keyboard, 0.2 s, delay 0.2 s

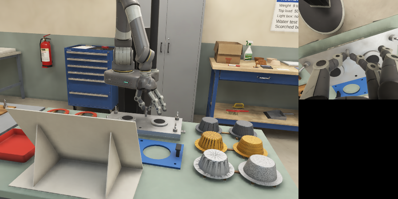R 1 460 1230, 6 100 -3, 86 -7 -50, 6, tips 0 -16 175, 30 96 176, 0 13 178, -30 96 176. Base. Camera 549, 1 32 95, 100 -4 0

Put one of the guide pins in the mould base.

> a1 f5 x6
